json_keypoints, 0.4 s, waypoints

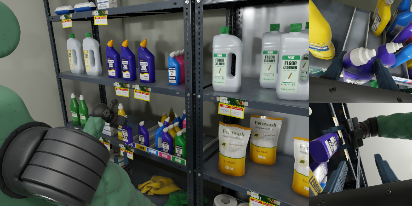R 756 102 -1, 0 0 100, -97 26 0, 55. L 861 105 136, 78 -21 -59, -26 -97 0, 55. Base. Camera -236 -583 642, 86 41 -29, 41 -91 -6
{"right": {"points": [756.6, 102.8, -121.2, 792.7, 92.5, -1.2, 720.1, 112.1, -1.2]}, "left": {"points": [767.8, 130.4, 207.3, 851.6, 69.0, 136.5, 871.0, 141.1, 136.3]}, "base": [0.0, 0.0, 0.000]}

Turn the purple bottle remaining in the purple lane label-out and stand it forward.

{"right": {"points": [756.5, 102.8, -121.3, 792.5, 92.6, -1.3, 720.0, 112.2, -1.3]}, "left": {"points": [885.1, 112.8, 191.9, 970.4, 56.1, 121.4, 987.2, 119.0, 121.2]}, "base": [-0.1, 0.0, 0.000]}
